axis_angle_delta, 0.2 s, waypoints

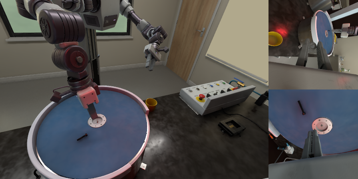R 440 -659 238, 23 1 -97, -83 53 -19, 0. L 526 -277 291, 13 -87 -48, -59 -45 67, 23. Camera 661 -908 610, -25 77 -59, 92 37 9

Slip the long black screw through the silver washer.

right position: -0.2 -1.9 -0.8; rotation: -0.12 0.92 0.38 4.0; gripper: 1.6
left position: 0.0 0.1 0.0; gripper: 1.3
